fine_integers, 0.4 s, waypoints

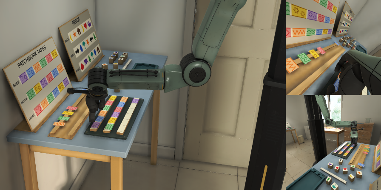R 575 124 835, 8 -2 -100, 52 -85 6, 27, tips 22 24 129, 22 88 130, 8 52 89, -13 48 79. Base. Camera -183 1212 1565, 40 -81 -43, -89 -45 3
57524,12395,83519,29830,8362,1147,2679,2180,2428,12853,2203,8821,13000,803,5214,8902,-1326,4849,7930,0,0,0

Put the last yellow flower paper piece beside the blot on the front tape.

62852,12177,83990,26794,15823,862,2648,2203,2447,12850,2162,8803,13002,805,5215,8913,-1324,4827,7913,-2,0,-3
